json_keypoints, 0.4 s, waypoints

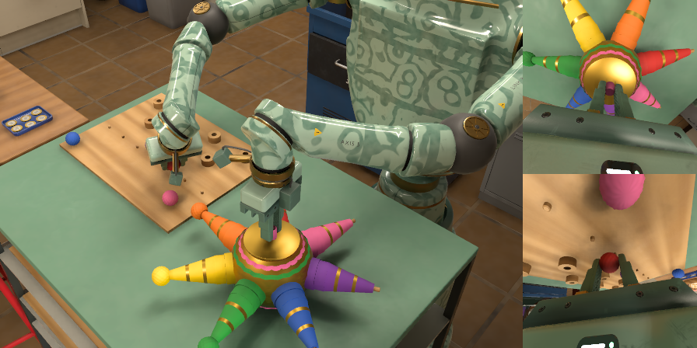R 496 -352 901, -22 -47 -85, 90 -44 1, 31. L 574 24 1013, 1 -1 -100, -99 -16 -1, 16. Base. Camera 1050 468 1700, -54 -53 -65, -69 72 -2
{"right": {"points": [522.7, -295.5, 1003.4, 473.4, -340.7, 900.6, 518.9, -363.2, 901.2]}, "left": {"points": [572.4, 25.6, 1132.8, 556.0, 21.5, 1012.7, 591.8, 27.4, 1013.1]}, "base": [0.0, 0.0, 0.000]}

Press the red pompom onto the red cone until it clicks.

{"right": {"points": [476.7, -276.8, 1025.7, 461.4, -301.4, 907.4, 497.0, -320.4, 913.9]}, "left": {"points": [572.0, 25.0, 1129.2, 563.9, 22.2, 1009.1, 583.7, 25.2, 1009.4]}}
